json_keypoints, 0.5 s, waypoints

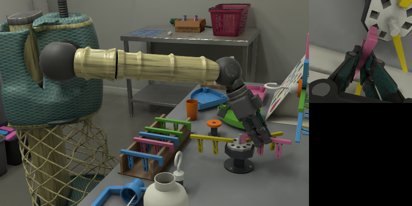R 779 -748 118, 45 -22 -87, 42 91 -1, 10. Camera 467 -1692 615, -1 93 -36, 100 -1 -5
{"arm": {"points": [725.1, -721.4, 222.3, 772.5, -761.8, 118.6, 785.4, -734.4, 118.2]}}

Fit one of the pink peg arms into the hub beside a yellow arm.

{"arm": {"points": [725.5, -716.4, 225.1, 775.0, -752.4, 121.4, 783.5, -734.3, 121.0]}}
